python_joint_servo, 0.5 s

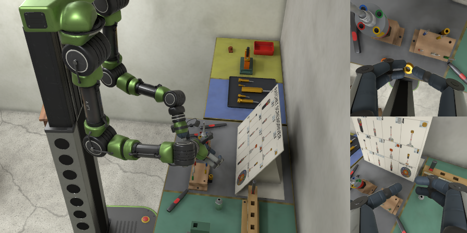R joints 20 -7 111 62 -99 40, 520 -200 1102, 70 32 -64, 42 -91 0, 23, tips 0 -21 130, 12 20 130, -12 20 130. L joints -31 -12 106 27 -64 115, 397 1 971, 22 4 -97, 7 -100 -3, 11, tips 0 15 128, 12 -13 131, -12 -14 131. Torso joints 832. Base. Camera 424 -1361 2223, -4 78 -62, 100 4 -2
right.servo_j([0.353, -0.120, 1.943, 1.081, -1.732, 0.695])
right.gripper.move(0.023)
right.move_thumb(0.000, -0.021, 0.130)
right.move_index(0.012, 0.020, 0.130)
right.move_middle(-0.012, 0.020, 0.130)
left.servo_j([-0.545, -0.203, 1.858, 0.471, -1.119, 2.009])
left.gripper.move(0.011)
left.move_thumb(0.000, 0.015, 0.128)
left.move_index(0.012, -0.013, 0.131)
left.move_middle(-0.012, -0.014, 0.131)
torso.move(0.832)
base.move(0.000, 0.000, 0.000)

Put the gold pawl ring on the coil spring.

right.servo_j([0.353, -0.120, 1.944, 1.081, -1.732, 0.696])
left.servo_j([-0.344, 0.040, 1.899, 0.388, -1.640, 2.137])
left.gripper.move(0.000)
left.move_thumb(0.000, 0.014, 0.128)
left.move_index(0.012, -0.010, 0.128)
left.move_middle(-0.012, -0.011, 0.128)
